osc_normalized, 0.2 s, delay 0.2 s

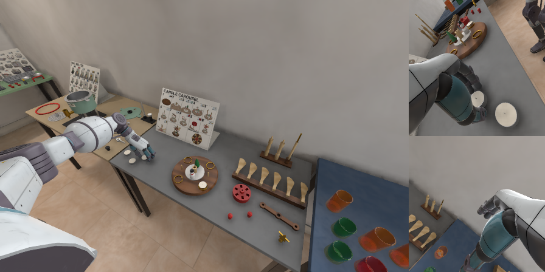R 560 -410 1332, 0 0 -100, 100 0 0, 119, tips 21 -14 152, 30 130 154, 6 130 155. L 619 564 802, 5 -3 -100, -1 100 -3, 43, tips 21 -26 153, 34 -89 155, 9 -90 154. Base. Head 18 42. Camera 107 26 1555, 71 23 -67, 31 -95 0

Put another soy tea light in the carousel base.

[0.000, 0.000, 0.000, 0.000, 0.000, 0.000, -1.00, 0.000, 0.000, 0.000, 0.000, 0.000, 0.000, 0.000, 0.000, 0.000, 0.000, 0.000, 0.000, 0.000, 0.000, 0.000, 0.74, 0.015, -0.125, -0.037, -0.009, 0.066, -0.019, -0.003, 0.065, -0.025, 0.000, 0.000, 0.000, 0.000, 0.000]
